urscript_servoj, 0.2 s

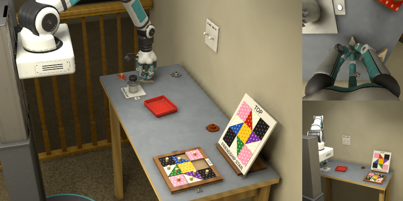R joints -35 67 82 0 31 -6, 533 339 28, 0 0 -100, 76 65 0, 8, tips 0 -11 147, 11 -4 148, 7 10 147, -7 10 147, -11 -3 148. Torso joints 890. Base. Camera 112 -1512 1060, 20 83 -53, 97 -24 0
servoj([-0.6192, 1.1678, 1.4387, 0.0046, 0.5336, -0.0987])
rq_move(242)
set_thumb([0.000, -0.011, 0.147])
set_index([0.011, -0.004, 0.148])
set_middle([0.007, 0.010, 0.147])
set_ring([-0.007, 0.010, 0.147])
set_little([-0.011, -0.003, 0.148])
set_torso([0.890])
set_base([0.000, 0.000, 0.0000])

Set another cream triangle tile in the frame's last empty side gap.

servoj([-0.6105, 1.1092, 1.4812, 0.0042, 0.5507, -0.0852])
rq_move(255)
set_thumb([0.000, 0.000, 0.140])
set_index([-0.005, 0.001, 0.136])
set_middle([-0.003, -0.005, 0.137])
set_ring([0.002, -0.004, 0.137])
set_little([0.007, 0.002, 0.136])
